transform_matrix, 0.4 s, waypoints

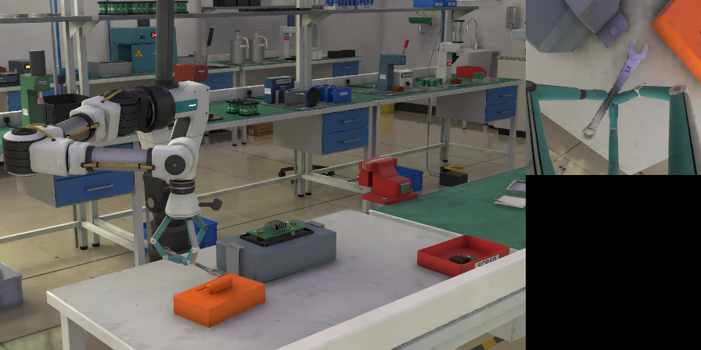R 427 -308 24, 0 0 -100, 21 -98 0, 8, tips 0 -17 167, 3 4 167, -8 5 165. Base. Camera 1727 -1413 671, -67 71 -23, 73 68 -1
matrix: 0.977 0.214 -0.004 0.427 0.214 -0.977 0.002 -0.308 -0.004 -0.003 -1.000 0.024; gripper: 0.008; thumb: 0.000 -0.017 0.167; index: 0.003 0.004 0.167; middle: -0.008 0.005 0.165
base: 0.000 0.000 0.000

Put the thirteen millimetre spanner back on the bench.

matrix: 0.977 0.214 0.000 0.427 0.214 -0.977 0.003 -0.308 0.001 -0.003 -1.000 -0.018; gripper: 0.000; thumb: 0.000 -0.008 0.163; index: 0.000 -0.005 0.163; middle: -0.005 0.003 0.164
